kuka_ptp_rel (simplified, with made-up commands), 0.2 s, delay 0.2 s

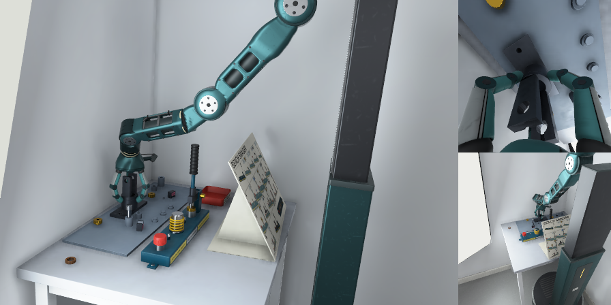R joints -5 31 42 -42 -62 -97, 557 -20 56, 0 0 -100, -48 88 0, 48, tips 0 -31 153, 29 17 153, -28 16 152. Torso joints 839. Base. Camera -53 1152 563, 23 -94 -25, -96 -25 8

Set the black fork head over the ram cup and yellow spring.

PTP_REL {A1 0.00, A2 -1.84, A3 6.25, A4 1.37, A5 -3.28, A6 -3.15}
GRIP(31.6)
SET_thumb({thumb_x 0.0, thumb_y 0.3, thumb_z 1.3})
